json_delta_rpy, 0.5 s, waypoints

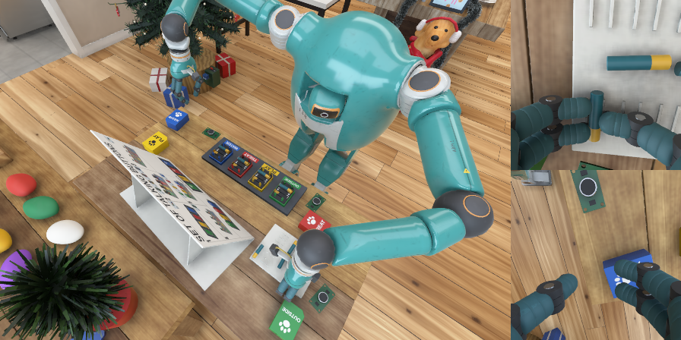R 389 -381 132, 0 1 -100, 100 -1 0, 32, tips 0 -25 145, 12 24 147, -12 25 147. L 575 281 11, 7 1 -100, -99 -15 -7, 6, tips 0 11 130, 12 -11 131, -12 -11 131. Base. Camera 757 289 711, -43 -39 -82, -70 71 4

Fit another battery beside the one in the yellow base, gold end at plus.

{"right": {"position": {"x": 0.2, "y": 0.1, "z": -0.1}, "grip": 0.26, "thumb": {"thumb_x": 0.0, "thumb_y": -0.3, "thumb_z": 0.1}, "index": {"index_x": 0.0, "index_y": 0.1, "index_z": 0.1}, "middle": {"middle_x": 0.0, "middle_y": -0.1, "middle_z": 0.1}}, "left": {"position": {"x": -1.4, "y": -2.0, "z": 10.9}, "rotation": {"roll": 0.1, "pitch": -0.2, "yaw": 1.8}, "grip": 0.00, "thumb": {"thumb_x": 0.0, "thumb_y": -2.4, "thumb_z": -2.7}, "index": {"index_x": 0.0, "index_y": 4.4, "index_z": -2.2}, "middle": {"middle_x": 0.0, "middle_y": 4.3, "middle_z": -1.9}}, "base": {"forward": 0.1, "left": -0.1, "turn_left": 0.0}}
